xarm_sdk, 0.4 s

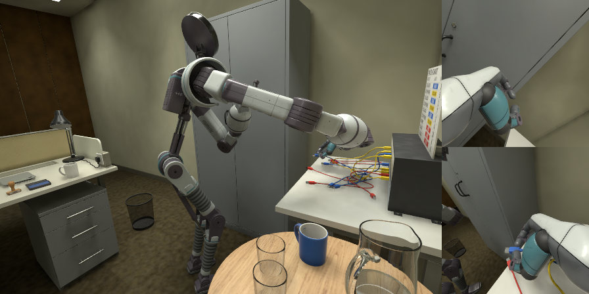R 628 -366 861, -55 46 -70, 61 79 5, 1, tips 24 43 133, 27 72 135, 9 55 78. L 533 -140 1159, 85 -40 -33, -42 -91 0, 7, tips 24 -39 133, 27 -78 135, 9 -54 93. Base. Camera -336 -1244 1251, 38 89 -24, 91 -40 -7
right.set_servo_cartesian([628.0, -366.1, 860.9, 175.7, -45.8, 145.7])
right.set_gripper_position(4)
right.move_thumb(23.6, 43.0, 133.0)
right.move_index(26.9, 72.4, 135.2)
right.move_middle(9.0, 55.5, 78.3)
left.set_servo_cartesian([533.5, -140.1, 1158.9, 179.5, -70.4, -24.4])
left.set_gripper_position(49)
left.move_thumb(23.9, -38.8, 133.1)
left.move_index(26.5, -78.1, 135.4)
left.move_middle(8.9, -54.1, 92.6)
base.move(0.0, 0.0, 0.0)

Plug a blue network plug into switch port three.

right.set_servo_cartesian([603.2, -390.3, 883.1, 176.7, -45.9, 172.4])
right.set_gripper_position(0)
right.move_thumb(27.0, 61.6, 122.7)
right.move_index(30.8, 55.3, 125.1)
right.move_middle(9.0, 55.5, 78.2)
left.set_servo_cartesian([533.5, -139.9, 1158.9, 179.4, -70.4, -24.4])
left.set_gripper_position(48)
left.move_thumb(24.0, -38.7, 133.1)
left.move_index(26.6, -78.2, 135.4)
left.move_middle(8.9, -54.0, 92.6)
base.move(-0.1, 0.0, 0.0)
